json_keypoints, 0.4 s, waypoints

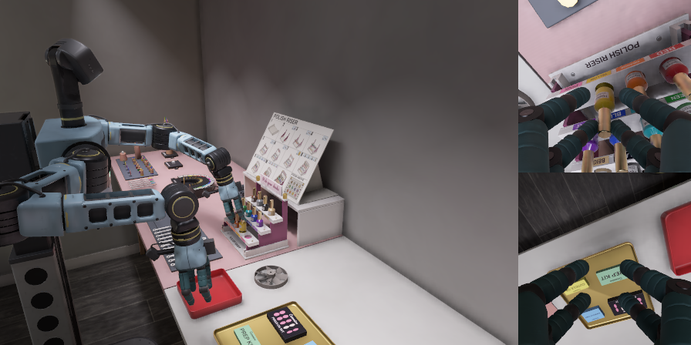R 265 -505 940, 12 -4 -99, 34 94 0, 28, tips 19 -22 131, 19 22 131, -19 22 131, -19 -22 131. L 520 -79 880, 24 -10 -96, 38 92 0, 26, tips 18 21 131, 19 -21 131, -19 -13 132, -19 13 132. Base. Camera 108 -1176 1458, 39 86 -33, 91 -42 -1
{"right": {"points": [250.6, -499.8, 1058.9, 256.6, -527.3, 939.8, 272.7, -482.4, 939.8], "thumb": [18.8, -22.0, 131.4], "index": [18.6, 22.0, 131.3], "middle": [-18.6, 21.6, 131.0], "ring": [-18.6, -22.0, 131.2]}, "left": {"points": [490.7, -67.0, 996.1, 528.7, -57.8, 880.4, 511.3, -100.2, 880.4], "thumb": [18.4, 20.9, 131.0], "index": [18.6, -21.1, 131.2], "middle": [-18.6, -13.0, 132.1], "ring": [-18.6, 12.9, 132.1]}, "base": [0.0, 0.0, 0.000]}

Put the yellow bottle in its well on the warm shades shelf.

{"right": {"points": [250.8, -499.6, 1058.9, 256.7, -527.4, 939.8, 272.8, -482.4, 939.7], "thumb": [18.8, -22.2, 131.4], "index": [18.6, 22.3, 131.4], "middle": [-18.6, 21.8, 131.6], "ring": [-18.6, -21.5, 131.6]}, "left": {"points": [490.8, -67.3, 980.9, 528.8, -58.0, 865.1, 511.5, -100.5, 865.2], "thumb": [18.4, 20.8, 131.1], "index": [18.6, -21.0, 131.2], "middle": [-18.6, -6.2, 129.9], "ring": [-18.6, 6.2, 129.9]}, "base": [0.1, 0.0, 0.000]}
